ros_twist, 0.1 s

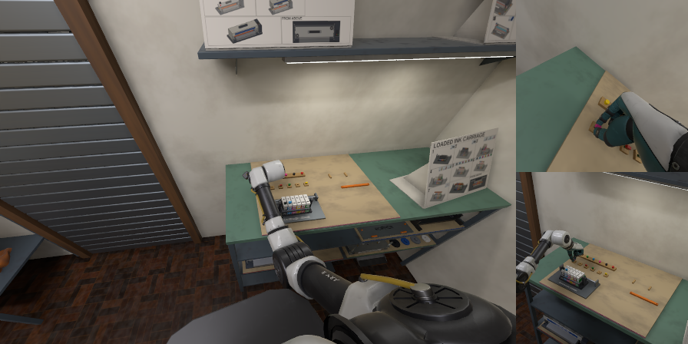R 602 -229 33, 0 0 -100, 99 -16 0, 0, tips 15 37 125, 17 55 126, 6 43 75, -10 41 66, -21 39 59. Base. Camera 77 -28 665, 69 -22 -69, -31 -95 0

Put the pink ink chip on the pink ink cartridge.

twist: {linear: {x: 0.001, y: -0.003, z: 0.046}, angular: {x: 0.00, y: 0.00, z: 0.00}}
gripper: {position: 0.000}
thumb: {thumb_x: 0.000, thumb_y: 0.000, thumb_z: 0.000}
index: {index_x: 0.000, index_y: 0.000, index_z: 0.000}
middle: {middle_x: 0.000, middle_y: 0.000, middle_z: 0.000}
ring: {ring_x: 0.000, ring_y: 0.000, ring_z: 0.000}
little: {little_x: 0.000, little_y: 0.000, little_z: 0.000}
cmd_vel: {linear: {x: 0.000, y: 0.000}, angular: {z: 0.00}}
